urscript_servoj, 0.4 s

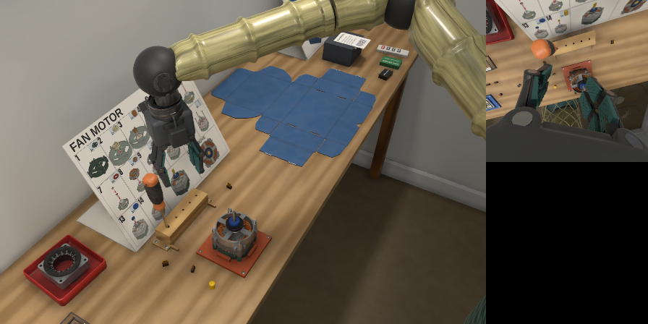R joints 107 47 69 101 -78 -84 -96, 745 -241 242, -7 -4 -100, -53 -84 7, 62. Torso joints 698. Camera 277 323 921, 36 -64 -68, -87 -50 0
servoj([1.8743, 0.8216, 1.2123, 1.7690, -1.3660, -1.4741, -1.6839])
rq_move(114)
set_torso([0.698])

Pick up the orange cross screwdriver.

servoj([1.8318, 0.7058, 1.2562, 1.5920, -1.3532, -1.5335, -2.2931])
